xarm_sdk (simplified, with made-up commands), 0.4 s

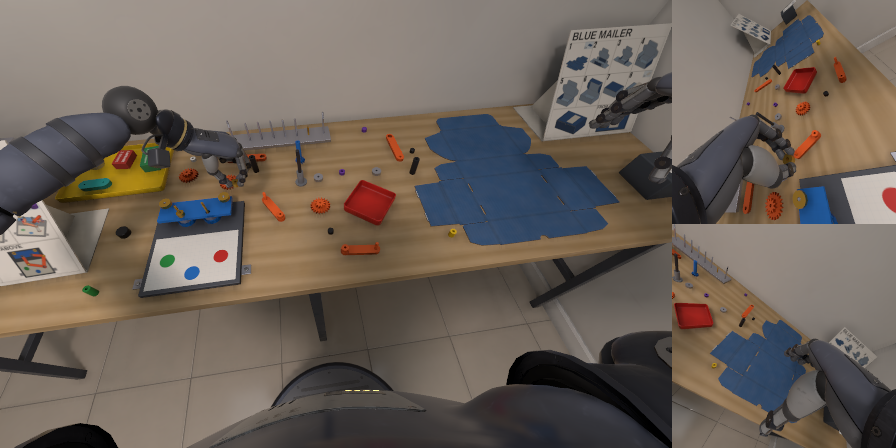R 379 -480 1128, 0 0 -100, 100 0 0, 96, tips 15 -12 123, 21 106 124, 4 106 125, -13 107 122, -28 104 102. L 579 159 937, 0 0 -100, -30 95 0, 9, tips 16 -33 125, 24 -56 126, 7 -57 125, -10 -42 56, -22 -42 51. Base. Camera 121 -11 1396, 55 -8 -83, -14 -99 0
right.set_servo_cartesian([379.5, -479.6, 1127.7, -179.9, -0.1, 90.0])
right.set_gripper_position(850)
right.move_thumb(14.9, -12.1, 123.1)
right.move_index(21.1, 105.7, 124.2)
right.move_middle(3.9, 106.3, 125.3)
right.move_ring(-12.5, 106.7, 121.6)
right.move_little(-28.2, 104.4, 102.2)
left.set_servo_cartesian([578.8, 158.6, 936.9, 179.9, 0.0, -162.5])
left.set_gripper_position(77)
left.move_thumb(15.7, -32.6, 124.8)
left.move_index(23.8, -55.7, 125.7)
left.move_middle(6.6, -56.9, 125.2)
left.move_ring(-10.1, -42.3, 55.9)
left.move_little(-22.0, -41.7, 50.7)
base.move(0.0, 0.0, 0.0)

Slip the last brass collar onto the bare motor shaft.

right.set_servo_cartesian([378.9, -478.5, 1128.5, -180.0, -0.1, 90.0])
right.move_thumb(14.9, -12.0, 123.1)
left.set_servo_cartesian([568.6, 239.1, 936.5, 179.9, 0.1, -151.5])
left.set_gripper_position(0)
left.move_thumb(15.8, -47.7, 120.4)
left.move_index(21.9, -47.6, 122.7)
left.move_middle(6.1, -50.2, 121.9)
left.move_ring(-10.2, -42.5, 55.8)
left.move_little(-21.7, -41.7, 50.6)
